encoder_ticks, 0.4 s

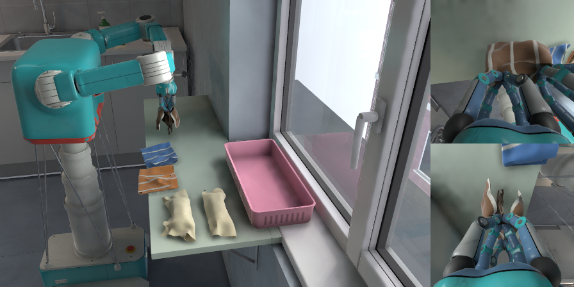R joints 101 33 -85 102 101 -67 -49, 394 11 148, -1 19 -98, -73 67 13, 1, tips 0 -9 125, 9 0 125, 0 5 123, -6 0 124. L joints 92 51 -79 116 -82 71 40, 388 91 147, -1 -20 -98, 73 -68 13, 3, tips 0 8 125, 7 0 123, 0 -9 124, -8 0 123. Torso joints 381. Base. Camera 376 -1494 768, 12 88 -47, 99 -14 -1
3199,2424,1082,3213,3195,1282,1489,1,0,-9,125,9,0,125,0,5,123,-6,0,124,3094,2626,1146,3370,1113,2859,2500,3,0,8,125,7,0,123,0,-9,124,-8,0,123,381,0,0,2048

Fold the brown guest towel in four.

3200,2425,1079,3214,3195,1278,1491,0,0,23,101,-29,0,88,0,-31,88,31,0,88,3094,2628,1145,3370,1115,2863,2496,0,0,-23,101,-28,0,90,0,28,90,28,0,90,381,0,0,2048
